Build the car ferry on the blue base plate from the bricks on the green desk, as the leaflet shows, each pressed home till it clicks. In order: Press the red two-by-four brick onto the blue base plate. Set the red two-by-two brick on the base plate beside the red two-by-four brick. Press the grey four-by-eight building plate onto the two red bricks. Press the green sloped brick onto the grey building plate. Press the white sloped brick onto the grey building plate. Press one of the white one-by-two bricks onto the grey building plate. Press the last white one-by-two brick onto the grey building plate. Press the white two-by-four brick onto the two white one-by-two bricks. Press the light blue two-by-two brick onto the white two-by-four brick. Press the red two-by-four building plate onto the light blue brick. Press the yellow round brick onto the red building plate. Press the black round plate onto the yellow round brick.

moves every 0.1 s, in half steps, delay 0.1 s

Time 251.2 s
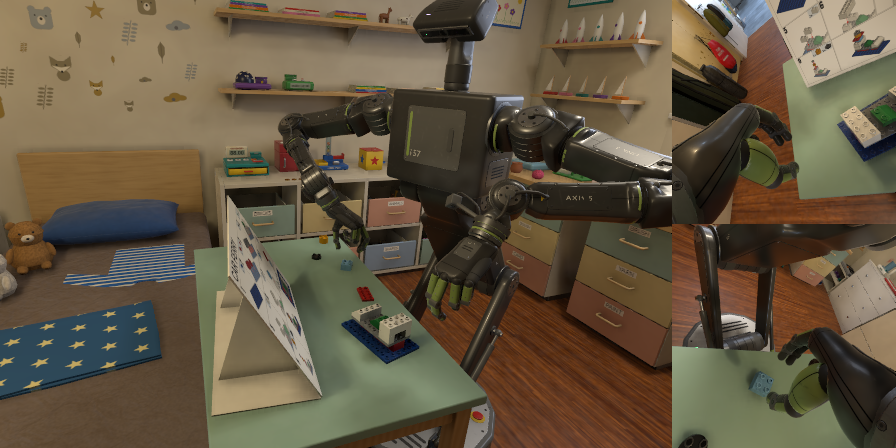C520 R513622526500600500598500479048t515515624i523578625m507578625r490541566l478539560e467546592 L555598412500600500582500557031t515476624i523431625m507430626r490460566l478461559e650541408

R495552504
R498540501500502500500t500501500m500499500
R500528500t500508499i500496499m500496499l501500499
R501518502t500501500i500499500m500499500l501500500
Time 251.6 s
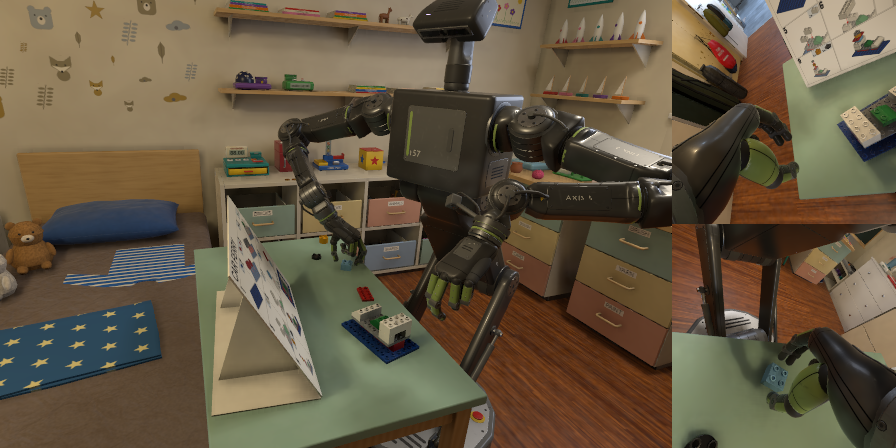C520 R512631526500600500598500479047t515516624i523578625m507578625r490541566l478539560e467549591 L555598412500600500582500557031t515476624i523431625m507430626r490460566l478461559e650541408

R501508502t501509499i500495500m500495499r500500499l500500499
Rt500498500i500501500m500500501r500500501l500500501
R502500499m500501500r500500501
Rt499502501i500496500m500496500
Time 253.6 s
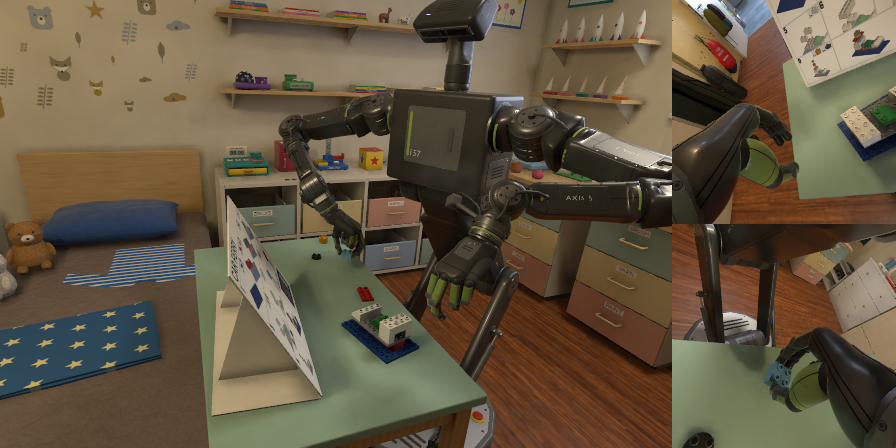C520 R513623526500600500598500479026t515527624i523567625m507568625r491540558l479540553e468546593 L555598412500600500582500557031t515476624i523431625m507430626r490460566l478461559e650541408

R500498500
hold
R502496493r500501499l500501499
R510484464500508500500
R518472430500516500500
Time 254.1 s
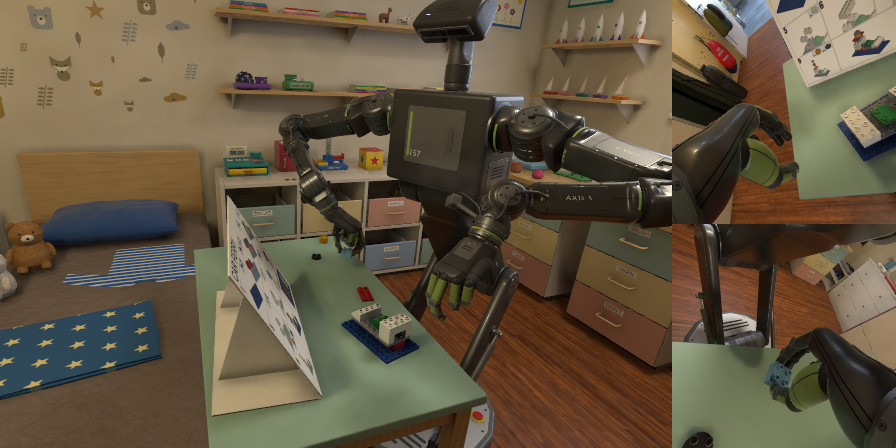C520 R513623526500600500598500479026t515527624i523567625m507568625r490541557l478541552e467546593 L555598412500600500582500557031t515476624i523431625m507430626r490460566l478461559e650541408

R525472404500522500500r500501499e477532423
R531476390500526500500
R532478386500528500500
R532480386500528500500
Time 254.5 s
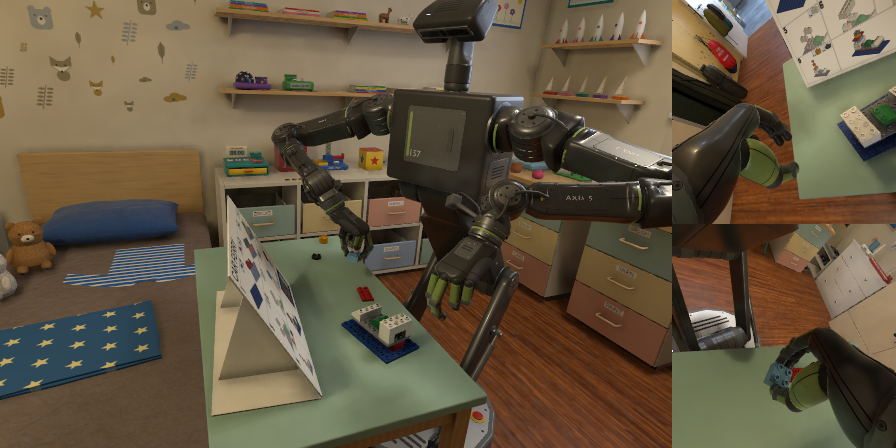C520 R519617503500600500592500462026t515527624i523567625m507568625r490542556l478542551e462556572 L555598412500600500582500557031t515476624i523431625m507430626r490460566l478461559e650541408

R530480386500528500500
R531480388500528500500
R531480388498526501500
R530480386498526501500
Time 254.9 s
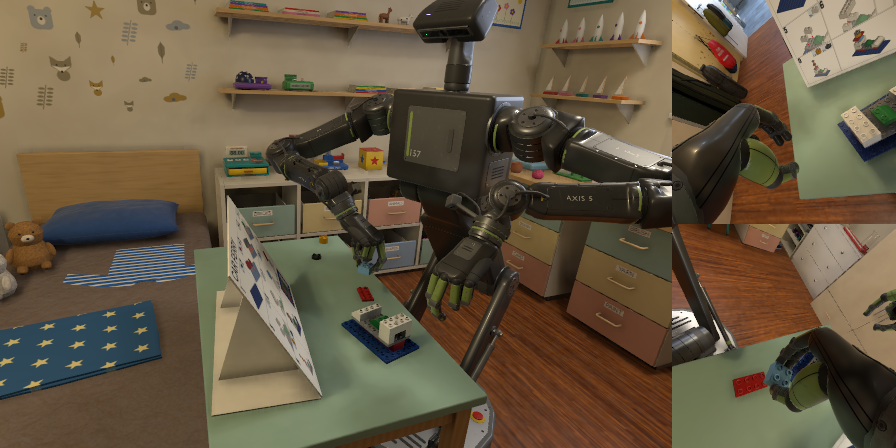C520 R524614481500600501584500445026t515527624i523567625m507568625r490543556l478542551e463561554 L555598412500600500582500557031t515476624i523431625m507430626r490460566l478461559e650541408

R531480388498528501500e525510396
R531480390498528501500
R529482389498528501500
R527486391498526501500
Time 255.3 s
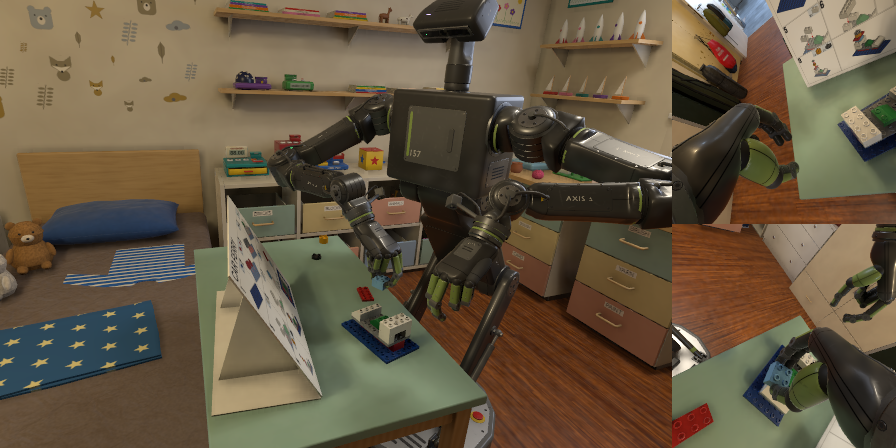C520 R531610456501600501571500430026t515527624i523567625m507568625r490543556l478542551e468564531 L555598412500600500582500557031t515476624i523431625m507430626r490460566l478461559e650541408

R526494406498524501500
R520506427500518500500
R509518460498510501500
R501524489498504501500
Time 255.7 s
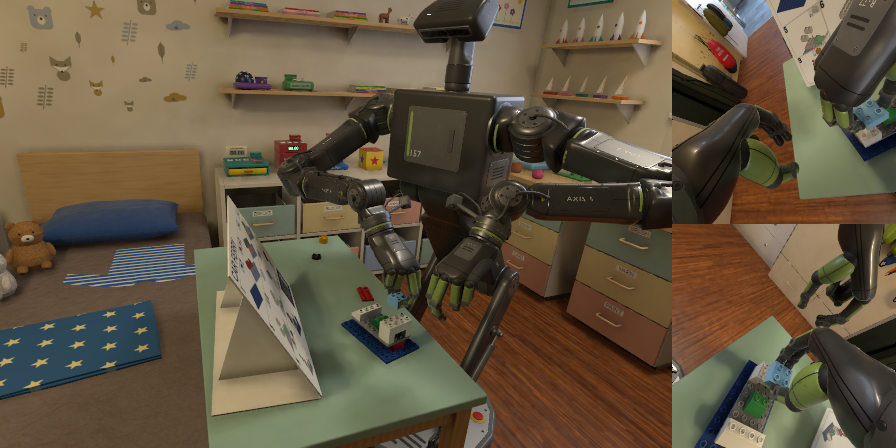C520 R537609435501600502558501419026t515527624i523567625m507568625r490543556l478542551e478565514 L555598412500600500582500557031t515476624i523431625m507430626r490460566l478461559e650541408

R497518505
hold
L499498502
hold
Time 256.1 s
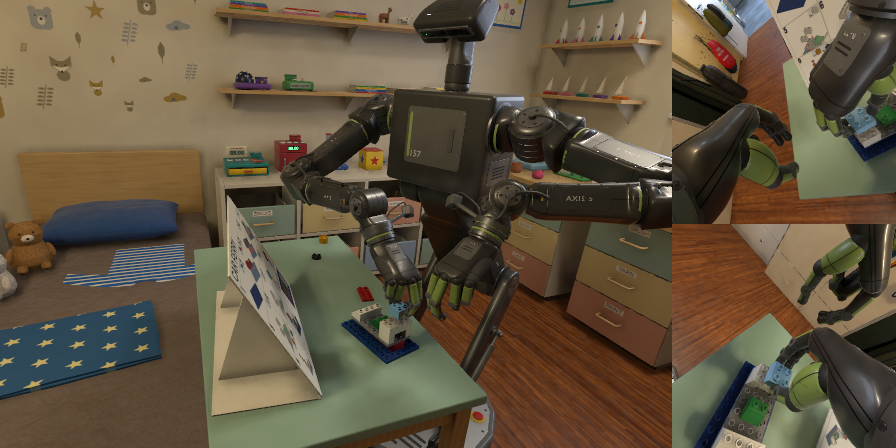C520 R537612433501600501557500418026t515527624i523567625m507567625r490543556l478542551e479567514 L555598412500600500582500557031t515476624i523431625m507430626r490460566l478461559e649541408

hold
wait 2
R499496504
hold
R499498502
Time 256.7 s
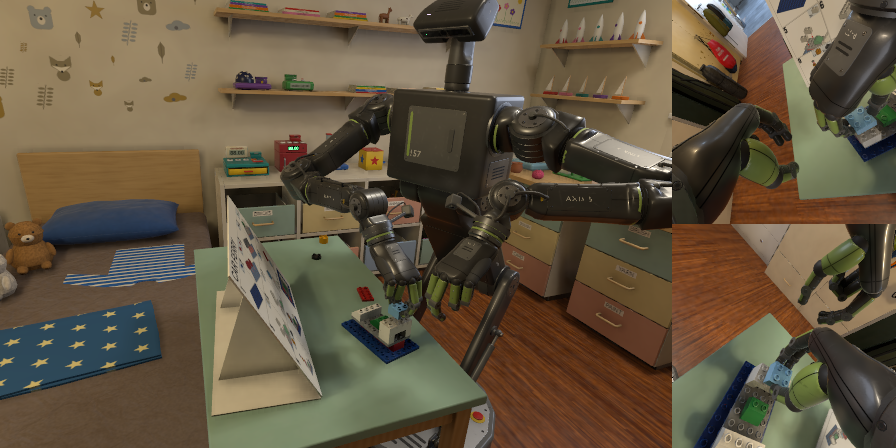C520 R537612433501600501557500418026t515527624i523567625m507567625r490543556l478542551e479567514 L555598412500600500582500557031t515476624i523431625m507430626r490460566l478461559e649541408

hold
hold
R499500502
R497502503
R496504501
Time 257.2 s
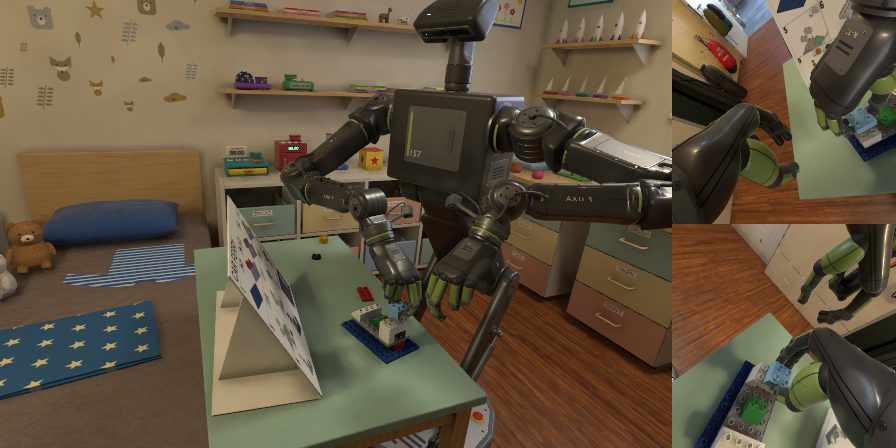C520 R537613433501600501557500418026t515527624i523567625m507568625r490543556l478542551e479567514 L555598412500600500582500557031t515476624i523431625m507430626r490460566l478461559e649541408

R498506499500502500500
R499506498
R499504498
R499504498
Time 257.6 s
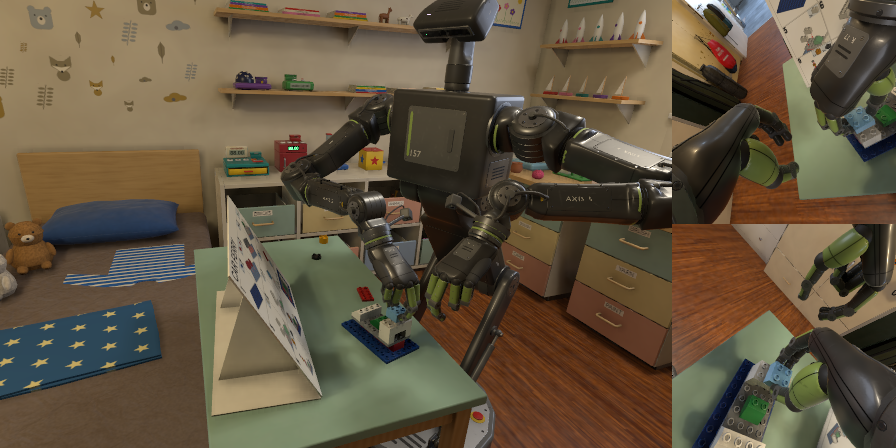C520 R536614433501600501556500417026t515527624i523567625m507567625r490543556l478542551e479568514 L555598412500600500582500557031t515476624i523431625m507430626r490460566l478461559e649541408

R499506498
R500510500
R501514502
R499518502
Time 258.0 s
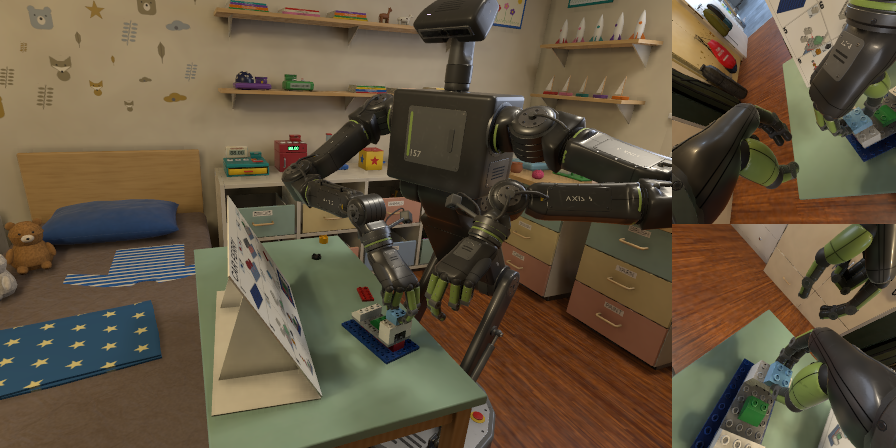C520 R536615432501600501556500417026t515527624i523567625m507567625r490543556l478542551e480568514 L555598412500600500582500557031t515476624i523431625m507430626r490460566l478461559e649541408

R499520502
hold
hold
R499508502
R499500504
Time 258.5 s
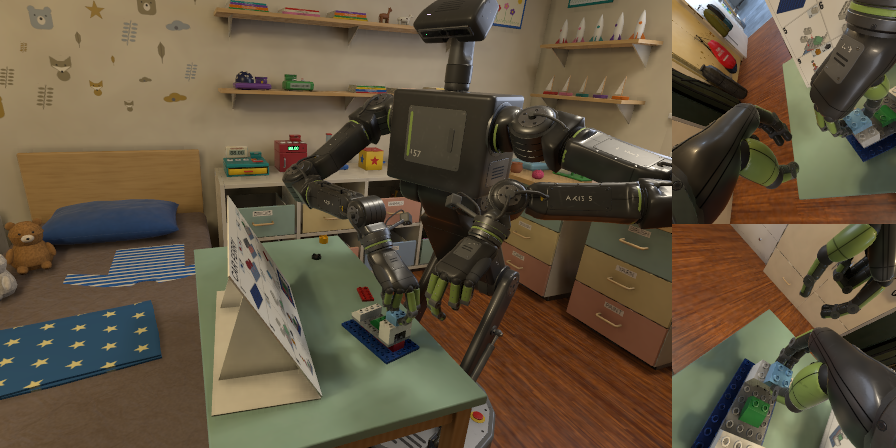C520 R536616432501600500556500417026t515526624i523567625m507567624r490543556l478542551e480569514 L555598412500600500582500557031t515476624i523431625m507430626r490460566l478461559e649541408

R499498504
hold
hold
Rt502522493i499489497m499490496
